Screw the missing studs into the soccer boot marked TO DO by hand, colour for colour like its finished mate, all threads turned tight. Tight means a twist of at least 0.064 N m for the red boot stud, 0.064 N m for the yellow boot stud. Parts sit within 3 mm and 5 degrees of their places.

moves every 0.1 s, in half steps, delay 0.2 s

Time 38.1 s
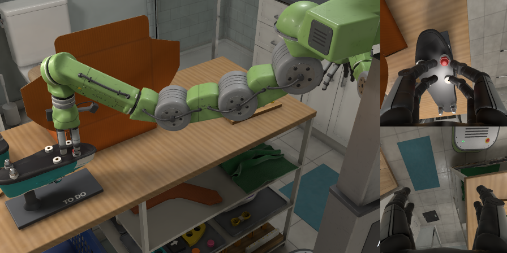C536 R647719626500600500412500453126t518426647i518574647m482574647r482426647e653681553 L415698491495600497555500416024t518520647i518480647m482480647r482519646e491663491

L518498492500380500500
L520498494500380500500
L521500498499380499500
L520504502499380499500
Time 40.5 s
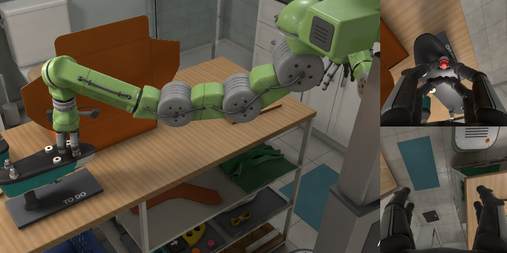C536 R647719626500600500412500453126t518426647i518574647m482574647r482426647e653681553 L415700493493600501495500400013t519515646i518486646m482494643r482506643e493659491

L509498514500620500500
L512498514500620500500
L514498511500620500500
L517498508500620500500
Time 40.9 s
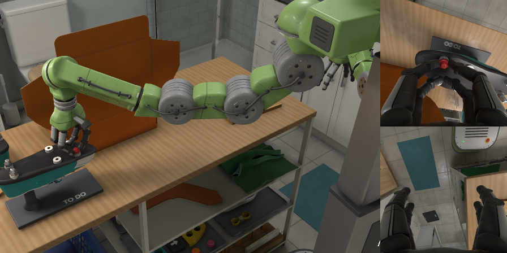C536 R647719626500600500412500453126t518426647i518574647m482574647r482426647e653681553 L416700496496600505421500438013t519514646i518485646m482494643r482506643e494657491

L518498504503620500500
L518498501503620500500
L518498498500620500500
L518498495500612500500
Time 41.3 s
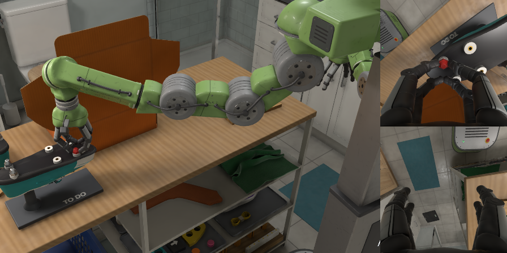C536 R647718626500600500412500453126t518426647i518574647m482574647r482426647e653681553 L419700497501600507402500519013t519514646i518484646m482494643r482506643e494652490

L515498493500598500500
L513498493500580500500e500496500
L508496494500562500500
L507498496500540500500
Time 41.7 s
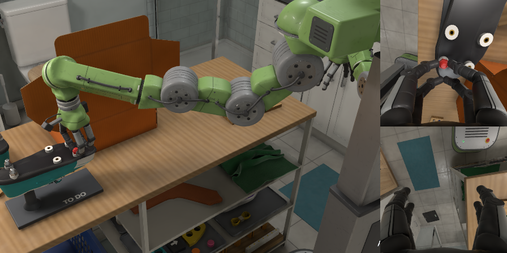C536 R647719626500600500412500453126t518426647i518574647m482574647r482426647e653681553 L422700496505600504438500579014t519514646i518484646m482494643r482506643e495648491

L504498498500520500500
Lt498493497i501517494
hold
Lt499493497i501517494
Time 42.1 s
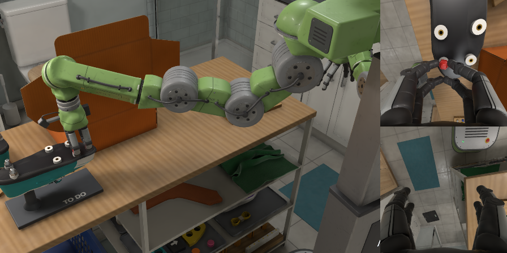C536 R647718626500600500412500453126t518426647i518574647m482574647r482426647e653681553 L422700495506600503454500589014t519514646i518484647m482494643r482506643e495648491

Lt500496499i501508497m500502499r500498499
L507496504t500499500i500499500m500501500r500499500
L507494504t500501500i500498500m500499500r500501500
L506490503t500501500i500498500m500498500r500502500
L506484500t500502500i500499500m500497500r500503500
L506476500t500503499i500499499m500497500r500503500
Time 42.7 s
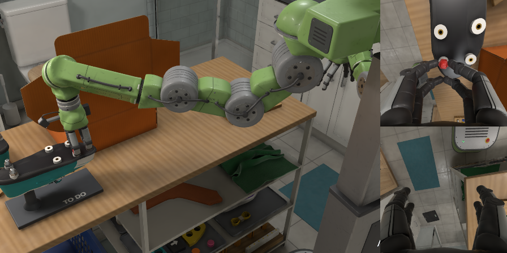C536 R647719626500600500412500453126t518426647i518574647m482574647r482426647e653681553 L422700495506600503454500589018t519515646i518481647m482492644r482507644e495647491

L511464503500502500500i500498499m500497500r500503500e500492503
L520448511500506500500t500502500i500499499m500493501r500507501e507486507
L542446529500510500500t499502501m500492502r500508502
L571458550500514500500r500508502
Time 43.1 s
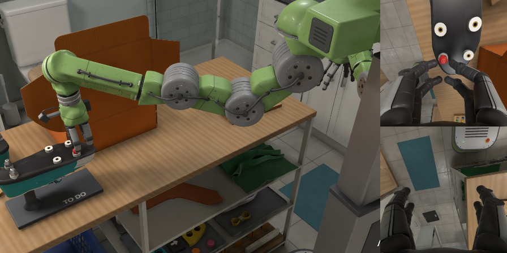C536 R647719626500600500412500453126t518426647i518574647m482574647r482426647e653681553 L424694496506600503455500589022t519518645i518480646m482489644r482510644e496645491

L595484565501520499500m500495502e574520529
L607508571500524497500r500503501e583534529
L605534569500524497500m500498501r500502501e586540526
Re499492499 L598554565500524497500
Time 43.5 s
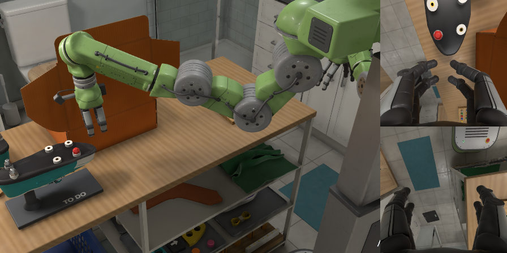C536 R647719626500600500412500453126t518426647i518574647m482574647r482426647e653681553 L438688506505600503466499594024t518520647i518480646m482482646r482518646e511648496

L591570564500524497500
L587578563500524497500
L582584561500524497500
L581586560499526499500
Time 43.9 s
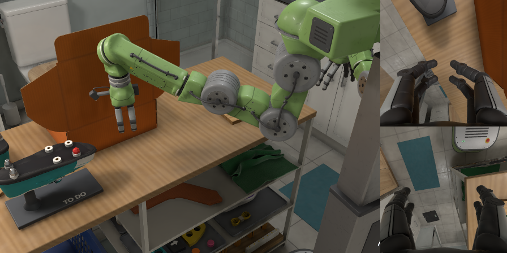C536 R647718626500600500412500453126t518426647i518574647m482574647r482426647e653680553 L458699520505600501482500598024t518520647i518480646m482481646r482520647e528660500

L581584560500526500500
L585578561501524499500
L589568563501524499500
L594558564500524500500
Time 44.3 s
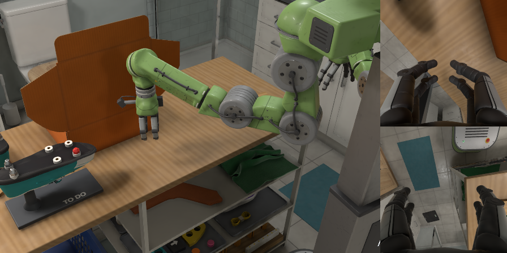C536 R647719626500600500412500453126t518426647i518574647m482574647r482426647e653680553 L474717533505600500501500600024t518520647i518480646m482481646r482520647e541673501

L597544570501524501500
L597528575503524500500
L594514581501524499500
L591504587501524499500
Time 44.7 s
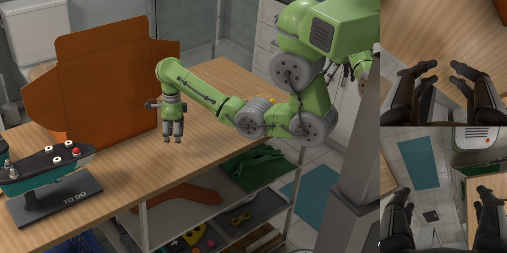C536 R648719626500600500412500453126t518426647i518574647m482574647r482426647e653680553 L493728547504600499518500598024t518520647i518480646m482481646r482520647e552680501

L589498592501524499500
L586496595501524499500
L586494592503524500500
L590492588503526500500
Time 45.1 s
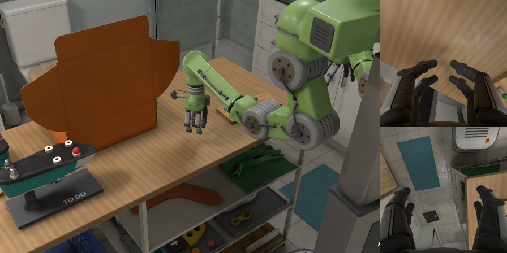C536 R648719626500600500412500453126t518426647i518574647m482574647r482426647e653680553 L512729565504600498535501594024t518520647i518480646m482481646r482520647e555681507

L597490584503526500500
L601490577501524499500
L605490569501524499500
L609490565503524500500
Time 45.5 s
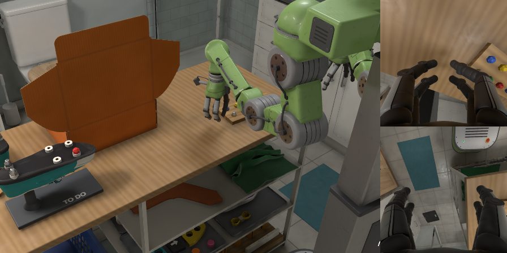C536 R648719626500600500412500453126t518426647i518574647m482574647r482426647e653680553 L532728583503600497551501586024t518520647i518480646m482481646r482520647e558680515

L612492562503524500500
L609496562503524500500
L609498562501524499500
L609500565501524499500
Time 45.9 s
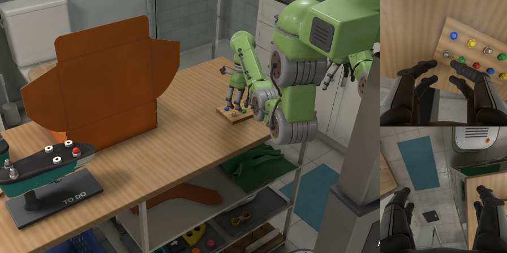C536 R648719626500600500412500453126t518426647i518574647m482574647r482426647e653680553 L554727597502600497565501576024t518520647i518480646m482481646r482520647e564679525

L604502565504524498500
L598502562504524498500
L582502556503522497500
L563504546501518499500
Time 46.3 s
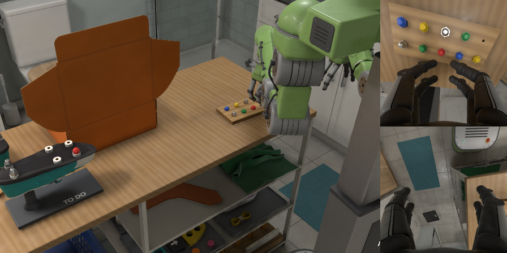C536 R648719626500600500412500453126t518426647i518574647m482574647r482426647e653680553 L577728610501600497578501563024t518520647i518480646m482480646r482520647e572676537

L542508531503512500500
L519512515504508498500
L504510504
L497504500
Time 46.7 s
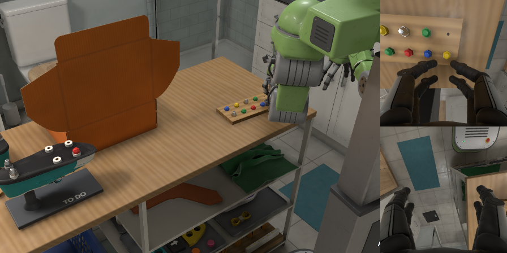C536 R648719626500600500412500453126t518426647i518574647m482574647r482426647e653680553 L589730619500600497584501554024t518520647i518480646m482480646r482520647e576673544

hold
hold
hold
hold
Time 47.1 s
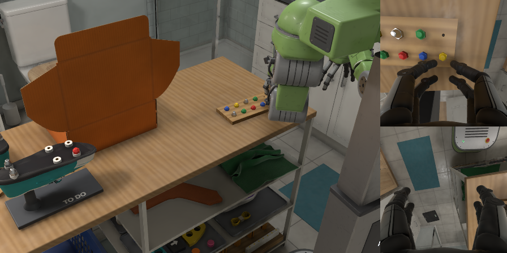C536 R648719626500600500412500453126t518426647i518574647m482574647r482426647e653680553 L589731619501600498585500553024t518520647i518480646m482480646r482520647e576674544

L498498496
L494498494
hold
hold
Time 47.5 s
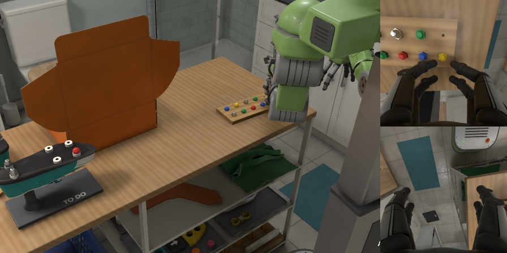C536 R648719626500600500412500453126t518426647i518574647m482574647r482426647e653680553 L589731619501600498585500553024t518520647i518480646m482480646r482520647e576674544

hold
L497516500500502500500
L496532502
L496534502
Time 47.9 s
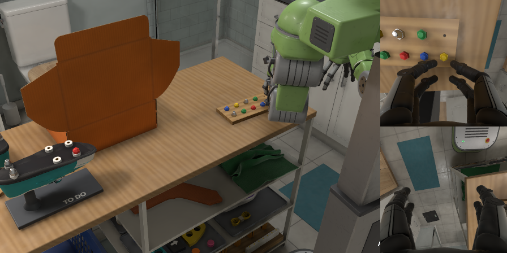C536 R648719626500600500412500453126t518426647i518574647m482574647r482426647e653680553 L589731619502600498585500553024t518520647i518480646m482480646r482520647e576675544

L497524500
L499516499
L498512496t500497500i500502500m500502500r500497500
L500506497t500495500i500504500m500505500r500495500
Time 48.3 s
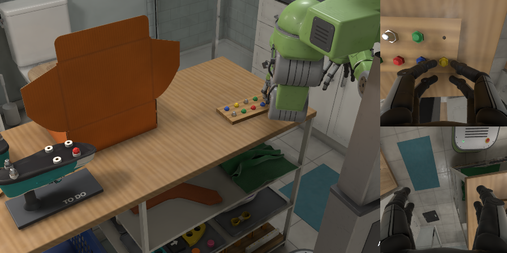C536 R648719626500600500412500453126t518426647i518574647m482574647r482426647e653680553 L588738620501600498585500552024t518520647i518480646m482480646r482520647e576677544

Lr500495500
L498504496499500501500t500495500i500504500m500505500r500495500
Li500504500
Lt500498499i500502499m500502499r500498499
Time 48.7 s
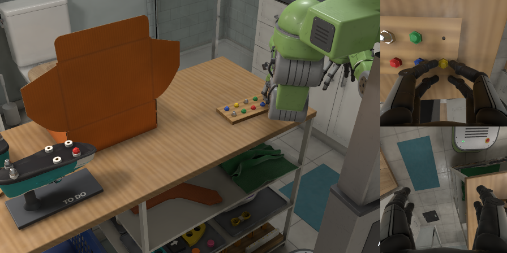C536 R648719626500600500412500453126t518426647i518574647m482574647r482426647e653680553 L588739620502600499585499552017t518516647i518483646m482485646r482515647e576677544

Lt500495498i500506498m500505498r500494498
Lm500505498
Li500506498m500505498r500495498
Lm500503499
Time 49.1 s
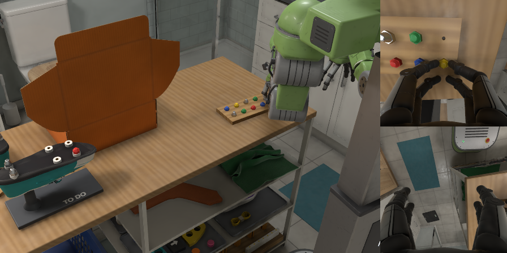C536 R648719626500600500412500453126t518426647i518574647m482574647r482426647e653680553 L588739620501600498585500552015t518515646i518484646m482489645r482510645e576677544

L497500494
L497494494
L498488496
L500478497500496500500
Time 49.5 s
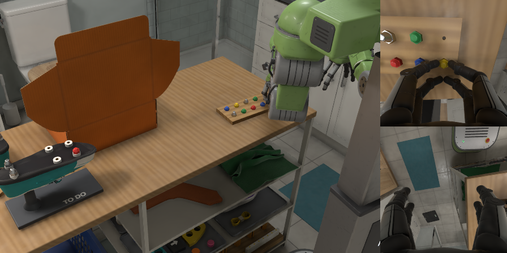C536 R648719626500600500412500453126t518426647i518574647m482574647r482426647e653680553 L588739620501600498585500552014t518515646i518485646m482492644r482508644e576677544

L498468496500482500500
L491460492500464500500
L471458478500442500500
L447462463500422500500
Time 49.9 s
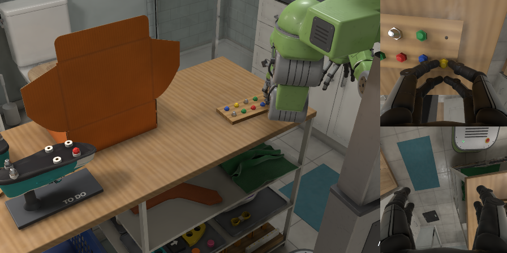C536 R648719626500600500412500453126t518426647i518574647m482574647r482426647e653680553 L588733619501600498578500562014t518515646i518484646m482492644r482508644e576675544

L421472450500404500500
L402480443500396500500
L392490442497392500500
L387496442497390500500
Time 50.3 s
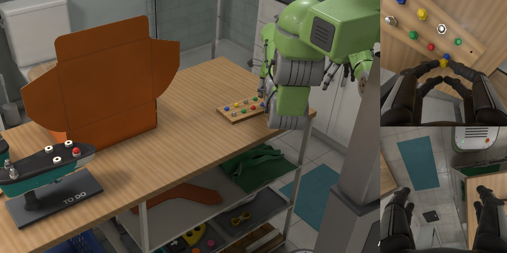C536 R648719626500600500412500453126t518426647i518574647m482574647r482426647e653680553 L573727611503600501525499597014t518515646i518484646m482492644r482508644e569680534

L381500445497390500500
L377504444497390500500
L377508441497392500500
L375510437499392501500
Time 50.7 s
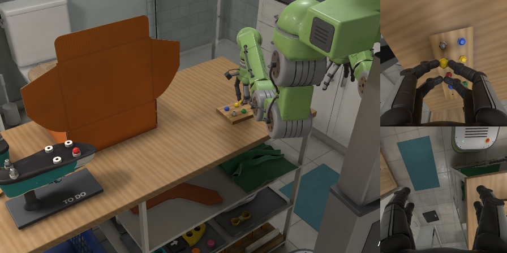C536 R648719626500600500412500453126t518426647i518574647m482574647r482426647e653680553 L549726600503600502450500587014t518515646i518484646m482492644r482508644e561685525

L376510430499392501500
L378508423499390501500
L382506413499390501500e471512464
L386506405497390500500e475506462
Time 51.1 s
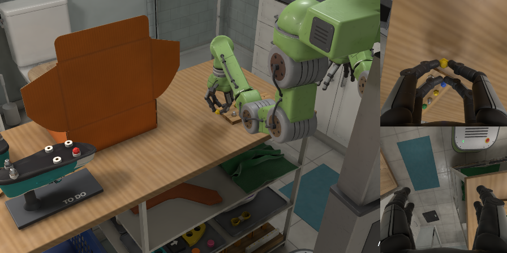C536 R648719626500600500412500453126t518426647i518574647m482574647r482426647e653680553 L524728586501600504404500527014t518515646i518484646m482492644r482508644e554690518

Re499502501 L390504398497390500500e478500462
L392504395499392501500e476502467
L391500394497390503500e472502471
Re499502501 L392496395497392500500e465494478
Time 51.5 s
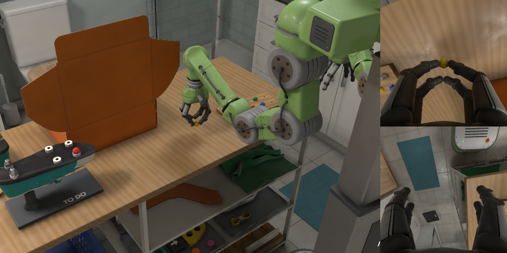C536 R648719626500600500412500453126t518426647i518574647m482574647r482426647e653680553 L500729566499600503413501451014t518515646i518484646m482492644r482508644e549691509

L390482398499390501500
L390470401499390501500
L396454407499390501500
L406440408497392500500
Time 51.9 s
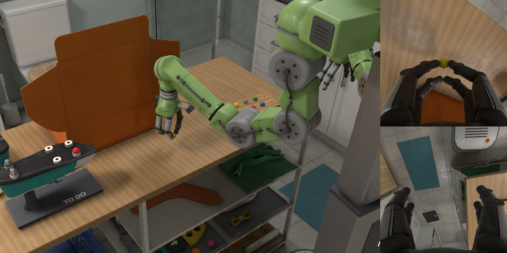C536 R648719626500600500412500453126t518426647i518574647m482574647r482426647e653680553 L478726546498600502473501404014t518515646i518484646m482492644r482508644e540689506

L417426413497392500500
L424420417499392501500
L430416420499392501500
L431414421499392501500
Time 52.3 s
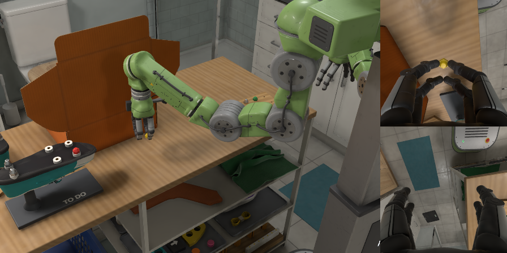C536 R647719626500600500412500453126t518426647i518574647m482574647r482426647e653680553 L459712528499600499549500413014t518515646i518484646m482492644r482508644e527678503

L433414425499392501500
L430418428499392501500
L429428430499392501500
L429438433499396501500
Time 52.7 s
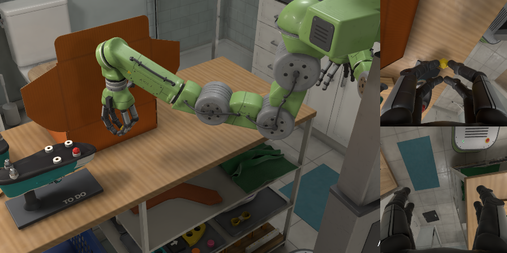C536 R647719626500600500412500453126t518426647i518574647m482574647r482426647e653680553 L445695513500600498596500472014t518515646i518484646m482492644r482508644e515660499

L436454439499412501500
L448468450500432503500
L464486466500454503500
L477496478500474503500
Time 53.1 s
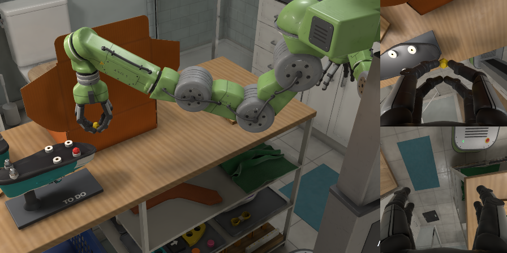C536 R647718626500600500412500453126t518426647i518574647m482574647r482426647e653680553 L431685500502600498594499535014t518515646i518484646m482492644r482508644e502649494

L490500490499488501500
hold
L503500500
L503500500500502503500
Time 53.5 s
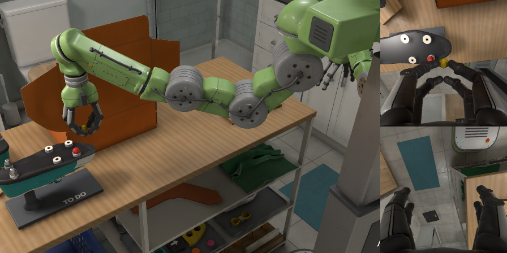C536 R647719626500600500412500453126t518426647i518574647m482574647r482426647e653680553 L427685497502600498588499547014t518515646i518484646m482492644r482508644e498649493

hold
hold
hold
hold
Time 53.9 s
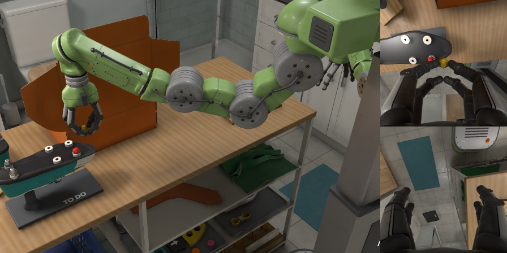C536 R647719626500600500412500453126t518426647i518574647m482574647r482426647e653680553 L427685497501600498589500546014t518515646i518484646m482492644r482508644e499650493

L506498500
L508498500
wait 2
L503496500
hold
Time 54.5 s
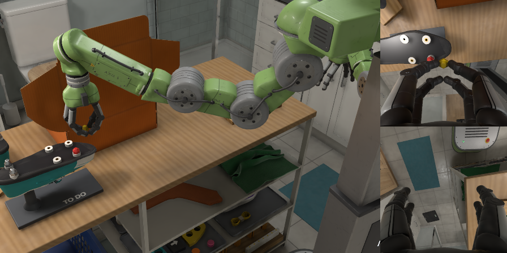C536 R647719626500600500412500453126t518426647i518574647m482574647r482426647e653680553 L428685497501600498589500546014t518515646i518484646m482492644r482508644e499650493

B499502500
B497511500
B494525500
B490538500
B488544500
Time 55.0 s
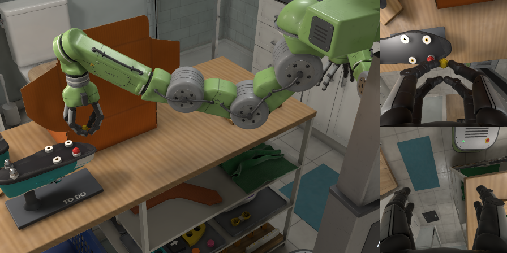C536 R646719625500600499412499453126t518426647i518574647m482574647r482426647e650680550 L427684497500600497589501546014t518515646i518484646m482492644r482508644e496650490

B488544500
B490537500
B493525500
hold
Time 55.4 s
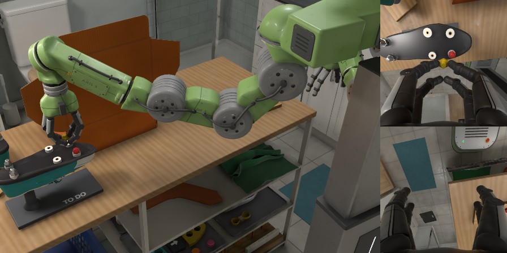C536 R631718611500600500412501453126t518426647i518574647m482574647r482426647e637680538 L411686482501600498589500546014t518515646i518484646m482492644r482508644e483650478

hold
hold
hold
hold
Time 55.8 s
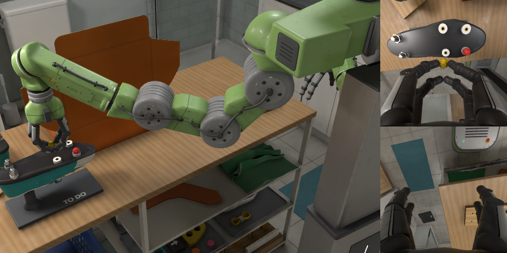C536 R629719609500600500412500453126t518426647i518574647m482574647r482426647e635681536 L410685481501600498589501546014t518515646i518484646m482492644r482508644e481650477

hold
hold
hold
hold
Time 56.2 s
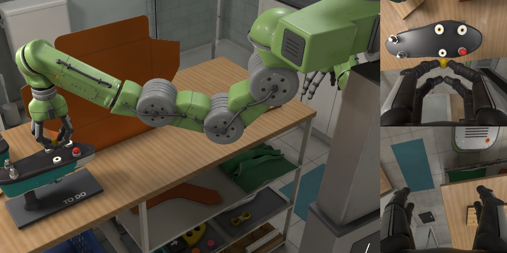C536 R629718608500600500412500453126t518426647i518574647m482574647r482426647e635680536 L409685480501600498589500546014t518515646i518484646m482492644r482508644e481650476

hold
L506500500
L503508497
L503514494
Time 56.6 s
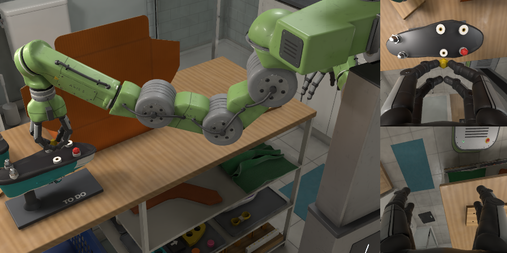C536 R629719609500600500412500453126t518426647i518574647m482574647r482426647e635680536 L410685481501600498589500546014t518515646i518484646m482492644r482508644e481650476

L503516497
L504516498e503510503
L506510500e503504503
L506504500e501502501
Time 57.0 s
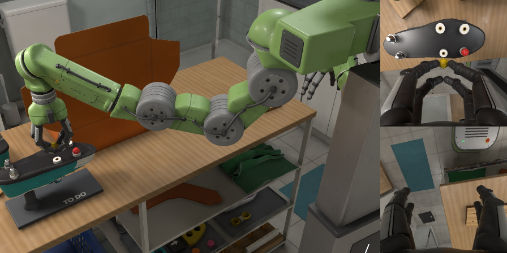C536 R629718608500600500412500453126t518426647i518574647m482574647r482426647e635680536 L409688480501600498589500546014t518515646i518484646m482492644r482508644e481653476

hold
hold
hold
hold
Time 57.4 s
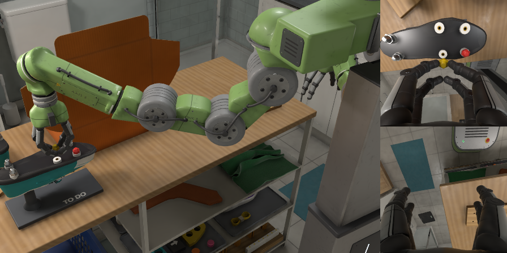C536 R629719609500600500412500453126t518426647i518574647m482574647r482426647e635680536 L410690480501600498589500546014t518515646i518484646m482492644r482508644e482653476

hold
L504496498
hold
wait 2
L499514504e497506503
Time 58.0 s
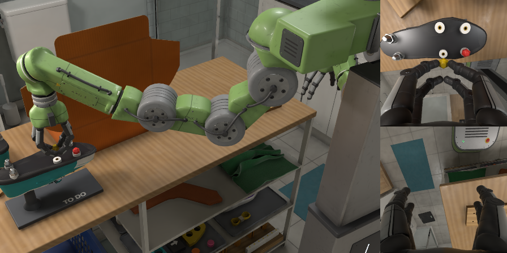C536 R629719609500600500412500453126t518426647i518574647m482574647r482426647e635680536 L410689480501600498589500546014t518515646i518484646m482492644r482508644e482653476

L495530509e496512504
L496534507
L500526503
L503518500
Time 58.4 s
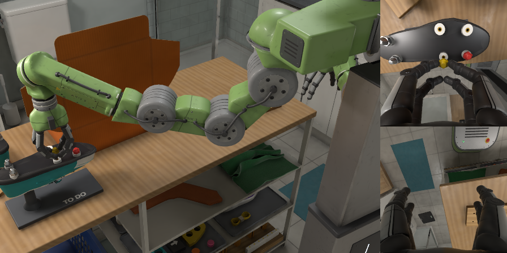C536 R629719609500600500412500453126t518426647i518574647m482574647r482426647e635681536 L409695481501600498589500546014t518515646i518484646m482492644r482508644e481655477

L504514498
L504508498
L504506498
L504504498
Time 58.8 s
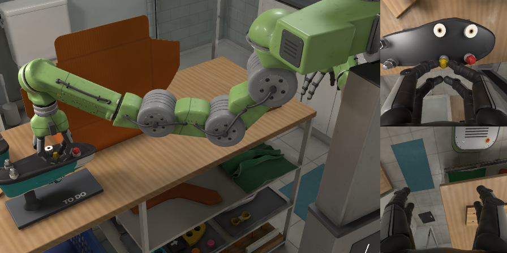C536 R629719609500600500412500453126t518426647i518574647m482574647r482426647e635680536 L409698481501600498589500546014t518515646i518484646m482492644r482508644e482658477

L503504500
hold
hold
hold
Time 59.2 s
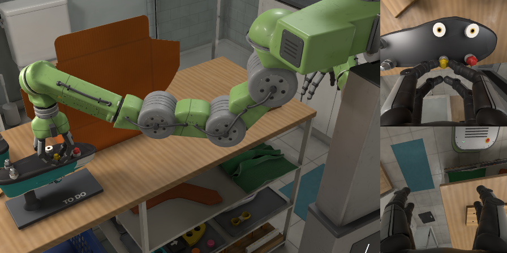C536 R629719609500600500412500453126t518426647i518574647m482574647r482426647e635680536 L409699481501600498589500546014t518515646i518485646m482492644r482508644e482659477

L496500496499548499500t500494498i500508497m500502499r500498499
L489500495497598500500t500491497i500512496m500506498r500494498
L484500496497622500500i500513495m500507497r500493497
L483500500496622502500
Re500502500 L485502505496624502500i500512496e503480506
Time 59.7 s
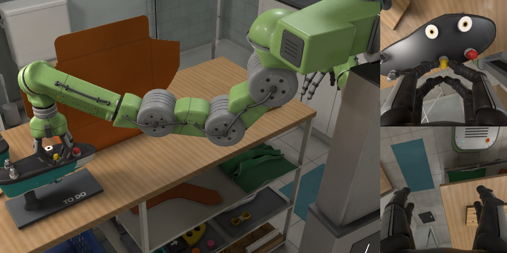C536 R629719609500600500412500453126t518426647i518574647m482574647r482426647e635680536 L407699481500600496600500504013t518515646i518485646m482493644r482506644e481656477

Re499504501 L487502507496624502500i500511496e506482506
L490502510497624503500
L490502513500622503500
L495502514501622501500
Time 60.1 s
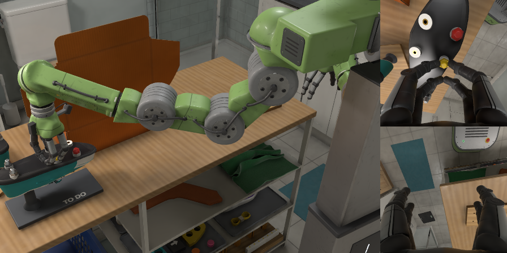C536 R629719609500600500412500453126t518426647i518574647m482574647r482426647e635681536 L403699482495600496566500425013t519515647i518486645m482494644r482506644e482652478

L499502516500624500500
L502502516499622501500e501502501
L505502515501622501500e501506501
L509502514501624501500e500506500
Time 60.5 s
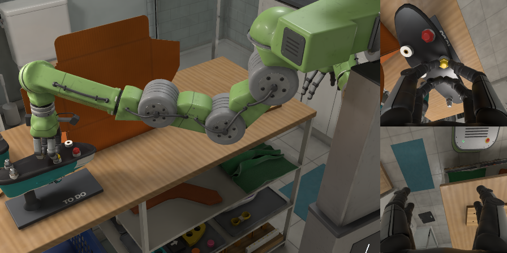C536 R629719609500600500412500453126t518426647i518574647m482574647r482426647e635681536 L403699486494600501484500401013t519515647i518485646m482494644r482506644e482650478

L513502512500624500500e500502500
L516502509500624500500e501500501
L517502508500624500500e500500500
L518502504501622501500e500502500
